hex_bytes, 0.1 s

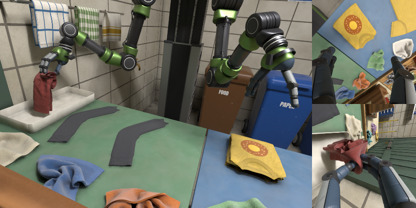R -489 248 788, -32 47 -82, -16 -88 -44, 4, tips 0 -22 144, 12 -1 146, -12 -2 146. L 386 191 524, 7 98 -16, 38 -17 -91, 126, tips 0 75 145, 12 -74 147, -12 -74 147. Base. Camera 1273, 4 43 90, 100 -8 0

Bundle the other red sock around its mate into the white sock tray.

7F87AE7C1800800800FFF800800800800800800800800800800800800800800800000800800800800800800800800800800800800
